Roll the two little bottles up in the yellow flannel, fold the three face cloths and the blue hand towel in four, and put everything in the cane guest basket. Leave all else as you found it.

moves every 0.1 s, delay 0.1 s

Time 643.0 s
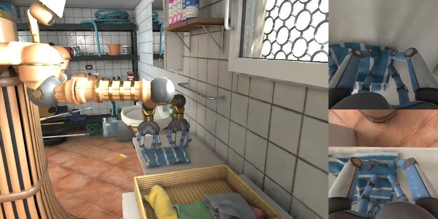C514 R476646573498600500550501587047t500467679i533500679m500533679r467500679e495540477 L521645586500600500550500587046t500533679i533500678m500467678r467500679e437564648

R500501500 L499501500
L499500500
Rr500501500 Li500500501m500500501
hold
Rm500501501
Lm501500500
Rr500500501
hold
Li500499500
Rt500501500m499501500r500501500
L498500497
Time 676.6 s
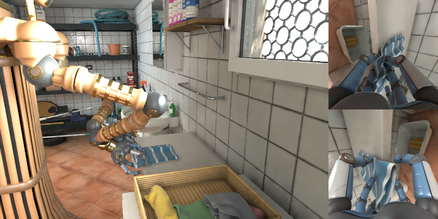C514 R466653545577560521440556557085t500448679i552500679m500552679r448500679e488555486 L455645577578558521522443579006t500511679i517497681m507486682r490501680e398583664

hold
R500500500
hold
hold
R499499499t500502500i497500500m500498500r502500500
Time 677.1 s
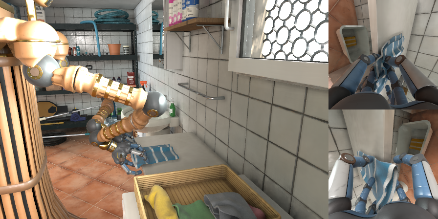C514 R467653545577560521440556557084t500448679i552500679m500552679r449500679e488555485 L455645577578558521522443579006t500511679i517497681m506486682r490501680e398583664

Rt500505500i495500500m500495500r505500500
Rt500505500i495500500
Rt500505500i495500500m500495500r505500500
Rt500505500i495500500m500495500r505500500
Rt500505500i495500500m500495500r505500500
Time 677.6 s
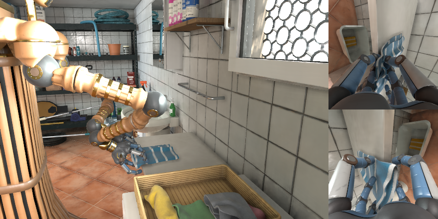C514 R467653545577560521440556557071t500455679i545500679m500545679r455500679e488555485 L455645577578558521522443579006t500512680i517497681m506486682r490501680e398583664

Rt500505500i495500500m500495500r505500500
Rt500505500i495500500m500495500r505500500
Rt500505500i495500500m500495500r505500500
Rt500505500i495500500m500495500r505500500
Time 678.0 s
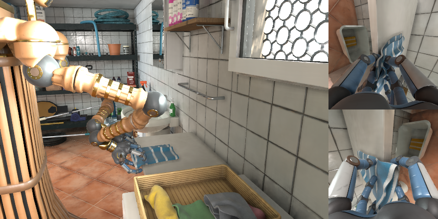C514 R467653545577560521440556557059t500461679i540500679m500540679r459500679e488555485 L455645577578558521522443579006t500512680i517498681m506486682r490501681e398583664

Rt500505500i494500500m500495500r506500500
Rt500505500i494500500m500495500r506500500
Rt500506500i494500499m500495500r507500499
Rt500506500i493499499m500499500r508500499
Rt500502499i492499499m500500499r508501499
Rt500504499i497499499m500497499r504501499
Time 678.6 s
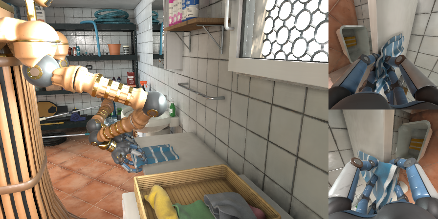C514 R467652545577560521440556557052t500466680i535501680m500537680r464499681e488555485 L455645577578558521522443579006t500512680i517498681m506486682r490501681e398583664

Rt500509496i490499495m500488496r511501495
Rt500515494i482499491m499481492r519501491
Rt500518492i476499488m499476489r524501488
Rr521501490
R499499499500500500500t500513494r517502492
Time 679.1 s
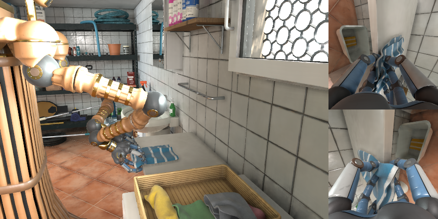C514 R467652545577560521440557557043t500472678i534504679m503534679r472498677e488555486 L455645577578559521522443579006t500512680i517497681m506486682r489501681e398583664

R498498499
R497498499 Lr514499492
R497497499i477495489
R497496499
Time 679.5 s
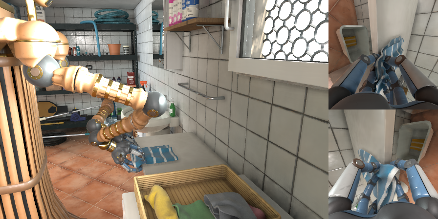C514 R467652545578560521441557557039t500475676i534505679m505534679r475497675e488556486 L456645577578559521522443579006t500512680i517497681m506486682r489501681e398583664

R496496499m495477489
R495495498
Lt500491495i483503491m494518490r515499491
R495494498 Lt500490494i481503490m494520489r517499490
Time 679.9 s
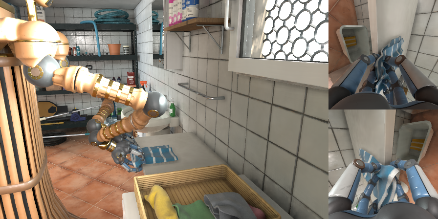C514 R467652545578560521441557557037t500478675i534507680m506534680r477498675e488556486 L456645577578559521522443579006t500511679i517497681m506486682r489501681e398583664

R494493498 Lt500488493i479503488m494522487r519499488
Rt500507497i476493488 Lt500487493i477503487m494524486r521499487
R493492499m494475488 Lt500486491i476503485m494526484r523499485
R493491498r512501494 Lt500484491i474503484m494528483r525499484
R493491498i475493488
R493491498t500506497r511501495
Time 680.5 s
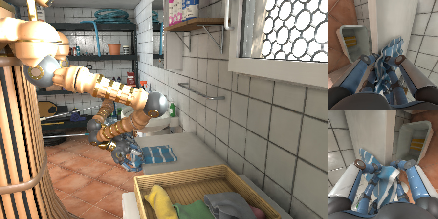C514 R467651545578560521441557557034t500481674i534508680m507535681r479499674e488555486 L456645577578559521522443579005t500511679i516497681m505486682r490501680e398583664

R492490498t500505498i474492487m493474487
R492489498t500505498r511501495
Rm493473487 Lt500489493i480503488m495522487r520499488
R492488499t500505498i473491487 Lt500493496i486503493m495516492r514499493
R494490499i482493491
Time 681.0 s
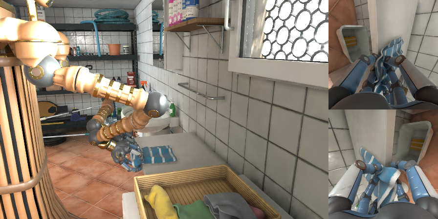C514 R465649544578560521441557557016t500484673i518503673m503519674r482500674e488555486 L455645577578558521522443579005t500511679i516497681m506486682r489501680e398582664

R499498499i493498498m498493497r510500496 Lm494516491
R500499499t500500501i498498500m499499500r505500498 Lm494517491
R499498499t500497502i503499502m499504502r499500501
R498497499t500499502m498503502r500500501
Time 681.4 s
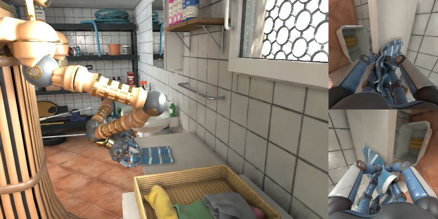C514 R464648544577560521440557557013t500483674i516501673m502516673r482500674e488554486 L455645577578558521522443579006t500512679i517497681m506486682r489501681e397583664

R498497499i501499501r501500500
hold
R499498499t500501500i498500500m500498500r504500499
Re501496502
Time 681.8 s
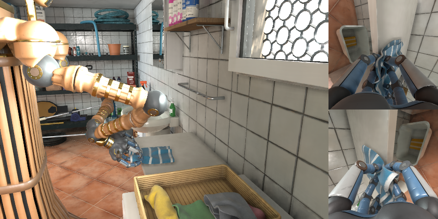C514 R464647544577560521440557557017t500482676i518500675m500519675r480500676e489554485 L455645577578558521522443579006t500512679i517498681m506486682r489502681e398583664

hold
Rt500502499i498500499m499498499r504500498
hold
hold
R500496499500500501500 L499497500500500501500
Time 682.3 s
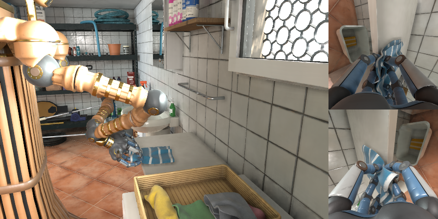C514 R464647544577560521440556557016t500483676i517500675m501518675r481500676e489553486 L455645577578558521522443579006t500512679i517497681m506486682r489502681e398582664

R500492499499500503500 L500493500499500503500
R500488499499500506500 L501490501498500506500
R501484500498500508500 L503487502498500508500
R503484500497500509500 L504485502498500510500
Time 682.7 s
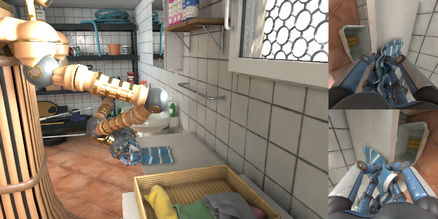C514 R464643544573565520437553556016t500483676i517501675m501518675r481500676e491547482 L456643578574564520525446580006t500512679i517497681m506486682r489501681e397580666

R504485500497500511500 L506485502497500511500
R507487500497500512500t500503499i496499499m499496499r506500498 L509485502497500511500
R509489501497500512500t500504498i494499497m499494497r508499496 L512486502497500511500t500491495i483503491m494519490r516499491
R511490502497500512500t500506497i492499496m499492496r510499495 L513487502497500512500t500492496i484503492m494517491r514499492
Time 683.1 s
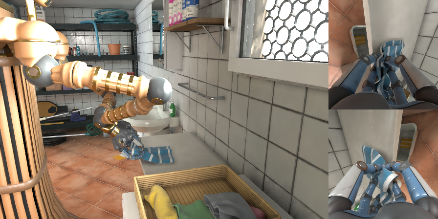C514 R466638544561577516429545554015t500483676i517501675m501518675r482501676e494535472 L459637579563576517534454582006t500512679i517497681m506486682r490501681e398575669

R512491502497500512500t500507497i490499495m499490495r512499494e503469478 L513489502497499512500
R512493502497500512500t500508496i488499494m499488494r513500493e502471480 L513491502497500512500e504495500
R511494502497500512500t500509495i487499493m499488493r514500492e501474481 L513492502497500512500t500491495i484503491m494518490r515499492
R510494501497500512500m499487493e500478481 L513493503497500511500m494517490r514499492
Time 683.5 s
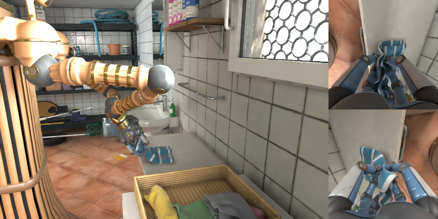C514 R471635545547588512422534552012t500485676i516501675m501516675r483500675e495523464 L464633580548587513541465584006t500512680i517497681m506486682r490501681e400572669

R510495501497500513500e500479484 L513493503497500511500i484503492
R511496502497500513500e499480487 L512494503496500512500t500491495i483503491m494519489r516499491e506496499
R511496501497500512500e499483490 L513494503496500512500t500489494i480503489m494522488r518499490e511493497
R511496501497500512500e498486493 L513496502497500512500t500492496i484503492m494517491r513499493
